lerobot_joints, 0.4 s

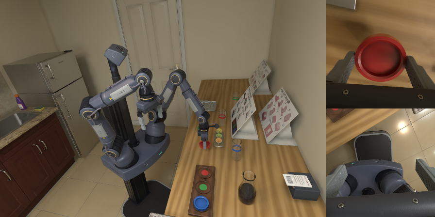R joints -29 13 13 66 -19 114 35, 360 -115 504, 0 0 -100, 0 -100 0, 110. L joints -6 28 -25 116 -15 33 27, 393 304 80, 0 1 -100, 52 -86 -1, 79. Torso joints 568. Base. Camera 952 -629 991, -62 62 -48, 75 64 -13
{"right_j1.pos": -28.6, "right_j2.pos": 12.8, "right_j3.pos": 12.9, "right_j4.pos": 66.0, "right_j5.pos": -19.5, "right_j6.pos": 114.1, "right_j7.pos": 35.5, "right_grip.pos": 100, "left_j1.pos": -6.3, "left_j2.pos": 28.4, "left_j3.pos": -25.5, "left_j4.pos": 115.7, "left_j5.pos": -14.7, "left_j6.pos": 33.3, "left_j7.pos": 27.2, "left_grip.pos": 72, "t1.pos": 568.2, "forward.pos": 0.0, "left.pos": 0.0, "turn_left.pos": 0.0}

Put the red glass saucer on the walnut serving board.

{"right_j1.pos": -28.6, "right_j2.pos": 12.7, "right_j3.pos": 12.9, "right_j4.pos": 66.0, "right_j5.pos": -19.4, "right_j6.pos": 114.1, "right_j7.pos": 35.5, "right_grip.pos": 100, "left_j1.pos": -16.6, "left_j2.pos": 37.2, "left_j3.pos": -22.0, "left_j4.pos": 108.5, "left_j5.pos": -12.3, "left_j6.pos": 36.2, "left_j7.pos": 36.6, "left_grip.pos": 67, "t1.pos": 568.2, "forward.pos": 0.0, "left.pos": 0.0, "turn_left.pos": 0.0}
